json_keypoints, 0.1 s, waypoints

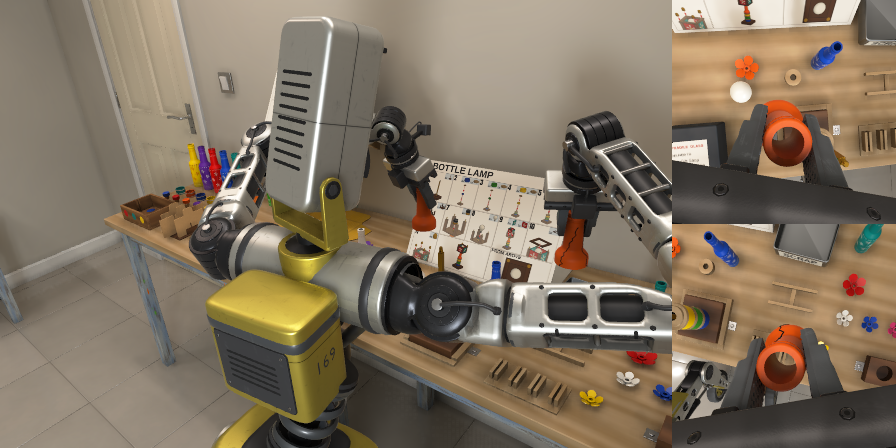R 366 -320 344, 40 12 -91, 28 -96 0, 30. L 461 3 311, 38 -18 -91, -43 -90 0, 29. Base. Camera -498 -443 770, 73 53 -43, 55 -83 -10
{"right": {"points": [317.8, -334.5, 453.3, 359.0, -296.5, 344.3, 373.1, -344.2, 344.4]}, "left": {"points": [415.4, 24.0, 420.0, 450.3, -19.6, 311.0, 471.4, 24.9, 311.1]}, "base": [0.0, 0.0, 0.000]}

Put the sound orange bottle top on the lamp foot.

{"right": {"points": [317.8, -334.4, 453.6, 359.9, -299.2, 344.6, 372.4, -341.4, 344.7]}, "left": {"points": [362.3, -26.4, 445.4, 386.6, -75.8, 336.5, 415.3, -42.0, 336.6]}, "base": [0.6, 0.0, 0.000]}
